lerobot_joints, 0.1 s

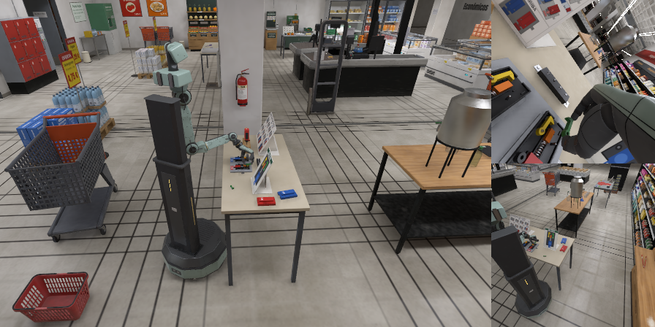R joints 40 -3 102 -27 -69 16, 377 -367 928, -26 -17 -95, 52 -86 1, 22, tips 19 28 148, 20 85 150, 8 54 76, -13 51 67. Torso joints 823. Base. Camera -1421 -1208 2133, 77 37 -52, 43 -90 0
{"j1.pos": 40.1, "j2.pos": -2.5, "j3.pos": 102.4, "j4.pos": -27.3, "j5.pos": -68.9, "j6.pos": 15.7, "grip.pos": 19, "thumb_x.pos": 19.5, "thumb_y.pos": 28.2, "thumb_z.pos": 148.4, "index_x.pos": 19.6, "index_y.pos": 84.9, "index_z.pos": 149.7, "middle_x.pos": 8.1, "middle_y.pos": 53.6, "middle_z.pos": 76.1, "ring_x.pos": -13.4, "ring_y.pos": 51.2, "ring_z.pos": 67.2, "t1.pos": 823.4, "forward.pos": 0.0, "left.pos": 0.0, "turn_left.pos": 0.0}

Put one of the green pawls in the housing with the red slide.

{"j1.pos": 38.8, "j2.pos": -3.7, "j3.pos": 103.0, "j4.pos": -28.8, "j5.pos": -70.4, "j6.pos": 18.9, "grip.pos": 6, "thumb_x.pos": 19.6, "thumb_y.pos": 36.2, "thumb_z.pos": 146.8, "index_x.pos": 20.6, "index_y.pos": 76.8, "index_z.pos": 148.2, "middle_x.pos": 8.1, "middle_y.pos": 53.6, "middle_z.pos": 76.0, "ring_x.pos": -13.4, "ring_y.pos": 51.0, "ring_z.pos": 67.6, "t1.pos": 823.4, "forward.pos": 0.1, "left.pos": 0.0, "turn_left.pos": 0.0}
